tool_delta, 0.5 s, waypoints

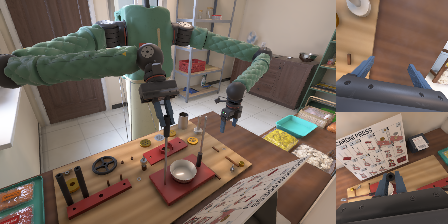R 5 267 418, 28 74 -61, -91 0 -41, 18. L 338 500 747, 3 100 2, 81 -4 58, 90. Base. Camera 571, 1 49 87, 100 -3 0

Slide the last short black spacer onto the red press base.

R384501627500500500482 L500500500 B500500500
